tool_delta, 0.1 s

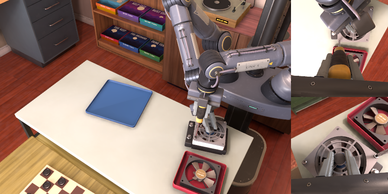R 269 880 683, 32 77 -56, -87 0 -49, 24. L 201 738 642, 0 100 0, 94 0 -34, 31. Base. Camera 963, 0 72 70, 100 0 0

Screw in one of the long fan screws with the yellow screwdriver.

R500500500500500500486 L499500497500500499486 B500500500
